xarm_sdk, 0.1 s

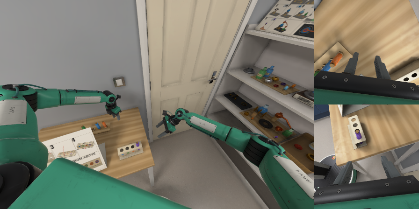R 535 139 147, -31 63 -71, 90 44 0, 70. L 565 494 134, 0 0 -100, -24 -97 0, 40. Base. Camera 136 27 796, 69 21 -69, 29 -96 0
right.set_servo_cartesian([534.8, 138.6, 147.5, -180.0, -44.7, 116.4])
right.set_gripper_position(542)
left.set_servo_cartesian([564.6, 494.4, 133.7, 180.0, 0.3, -14.1])
left.set_gripper_position(309)
base.move(0.0, 0.0, 0.0)

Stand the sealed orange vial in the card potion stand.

right.set_servo_cartesian([534.5, 138.4, 147.0, -180.0, -44.7, 116.4])
left.set_servo_cartesian([551.3, 544.2, 130.3, 180.2, 0.2, -14.0])
base.move(0.1, -0.1, 0.0)
